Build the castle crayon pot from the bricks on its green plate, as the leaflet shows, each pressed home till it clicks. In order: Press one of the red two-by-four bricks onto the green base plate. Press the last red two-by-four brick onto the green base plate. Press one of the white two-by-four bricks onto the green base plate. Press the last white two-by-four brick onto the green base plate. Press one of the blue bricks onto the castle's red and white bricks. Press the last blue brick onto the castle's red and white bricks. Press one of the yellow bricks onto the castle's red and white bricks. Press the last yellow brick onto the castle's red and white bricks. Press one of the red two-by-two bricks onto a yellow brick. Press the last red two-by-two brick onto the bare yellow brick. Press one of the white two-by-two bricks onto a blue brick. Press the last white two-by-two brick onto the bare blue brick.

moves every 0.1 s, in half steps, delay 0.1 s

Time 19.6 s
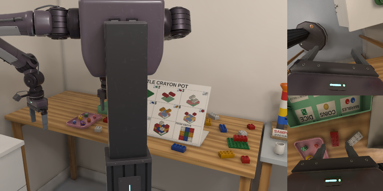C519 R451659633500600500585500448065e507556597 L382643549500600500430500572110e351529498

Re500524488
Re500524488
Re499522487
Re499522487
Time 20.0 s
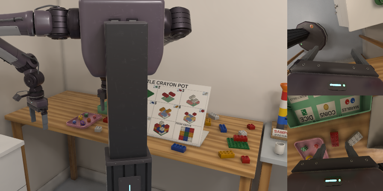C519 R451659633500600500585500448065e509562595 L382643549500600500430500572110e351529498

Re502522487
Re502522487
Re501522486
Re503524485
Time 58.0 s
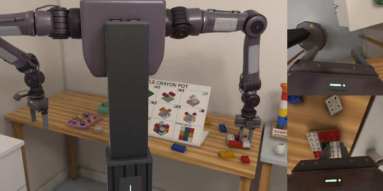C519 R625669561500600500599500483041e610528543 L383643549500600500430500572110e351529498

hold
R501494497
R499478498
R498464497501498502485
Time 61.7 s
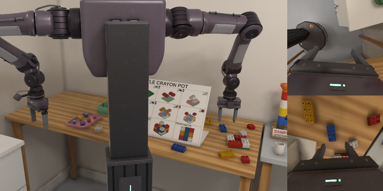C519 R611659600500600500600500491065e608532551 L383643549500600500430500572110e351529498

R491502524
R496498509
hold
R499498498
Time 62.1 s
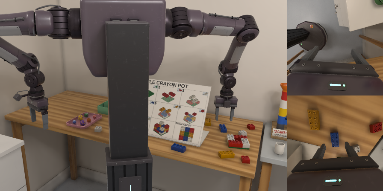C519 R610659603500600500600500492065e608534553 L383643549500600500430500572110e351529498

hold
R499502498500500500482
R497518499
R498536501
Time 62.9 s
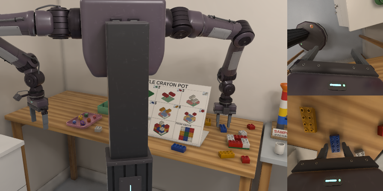C519 R610670604499600500600501492047e605540560 L383643549500600500430500572110e351529498

R501512495
R499504498500500500500
hold
hold
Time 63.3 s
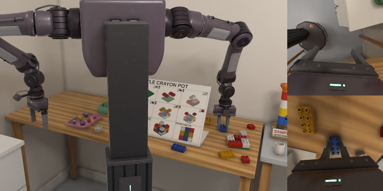C519 R610672604500600500600500492031e604541560 L383643549500600500430500572110e351529498

hold
R501484497500506500500
R500462493500512500500
R504440479500520500500
R506432464500528500500
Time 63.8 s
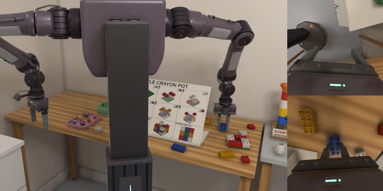C519 R610666603500600500599500486031e607536555 L383643550500600499430500572110e351529498

R508450458500540500500
R506474459501552502500
R510486450500558500500
R515488438500558500500
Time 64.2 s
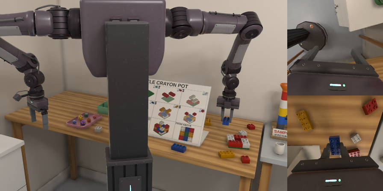C519 R612657594500600500588500453031e609528546 L383643549500600500430500572110e351529498

R515490431500558500500
R514488429500558500500
R513488427500558500500
R513488427500558500500e500476461
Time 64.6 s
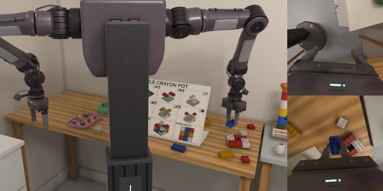C519 R616655577500600500554500416031e610521537 L383643549500600500430500572110e351529498

R514490429500558500500e499478454
R513490432500558500500
R514490436500558500500
R510494443500554500500
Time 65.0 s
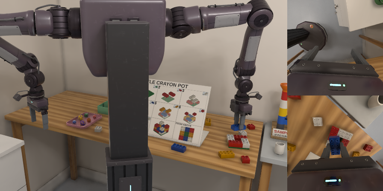C519 R618653564500600500517500401031e609516528 L383643549500600500430500572110e351529498

R509508455500544500500
R508520465500530500500
R505524481500518500500
R502520492500510500500
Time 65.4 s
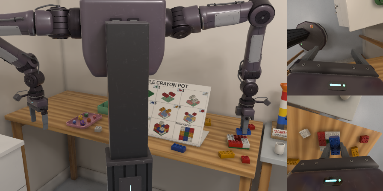C519 R621655555500600500487500401031e609517528 L383643549500600500430500572110e351529499

R499510498500504500500
R499502498
hold
hold
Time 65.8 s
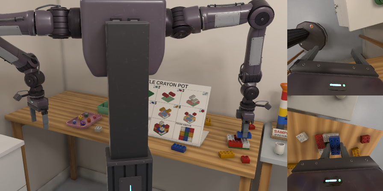C519 R621658555500600500484500401031e610518529 L383643549500600500430500572110e351529499

R498512497
R496526498
R497528499
R500522500
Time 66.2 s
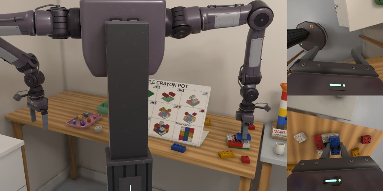C519 R620661555500600500484500401031e610521533 L383643549500600500430500572110e351529499

R499516498
R500510496
R498504497
R498502497500502500500
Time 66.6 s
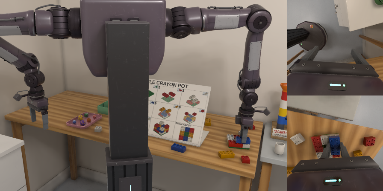C519 R620665555500600500484500401031e610522535 L383643549500600500430500572110e351529498

hold
hold
R499506498
R499510498e499508522
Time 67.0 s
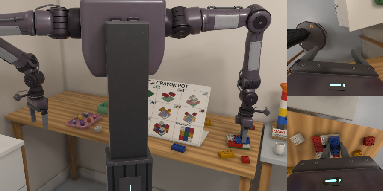C519 R620665555500600500484500401031e610522535 L383643549500600500430500572110e351529499

R499516498
R499520498
hold
hold
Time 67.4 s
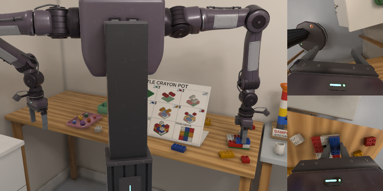C519 R620665555501600500483500401031e610523538 L382643549500600500430500572110e351529499

R499506498500500500510
R499500498500500500512
hold
hold
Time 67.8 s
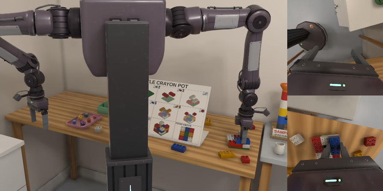C519 R620665555501600500483500401031e610523537 L383643549500600500430500572110e351529499

hold
R499494498
R501474497
R495454496501500502522
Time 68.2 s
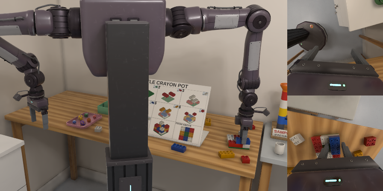C519 R620663555501600500483500401043e610521535 L383643549500600500430500572110e351529499

R471446487501504502500
R444450475500508500500
R421472465500510500500
R405496461500512500500
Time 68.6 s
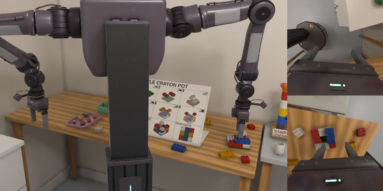C519 R606654549500600500477500403065e609512526 L383643549500600500430500572110e351529499

R400508464500512500500
R397510468500514500500
R395508478500514500500
R393508488500514500500
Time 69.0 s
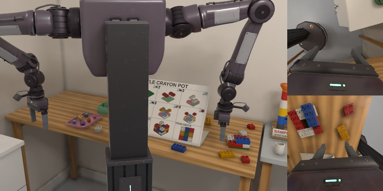C519 R586656543501600500468501405065e609515530 L383643549500600500430500572110e351529499

R394508497500516500500e505544555
R394508505501516502500e503550563
R393508507499516503500
R396508512500516500500
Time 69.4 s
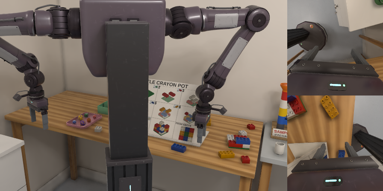C519 R559658545500600500455500411065e610526542 L383643549500600500430500572110e351529498

R409508514500514500500
R422506513500512500500
R446504511500508500500
R468502505500504500500
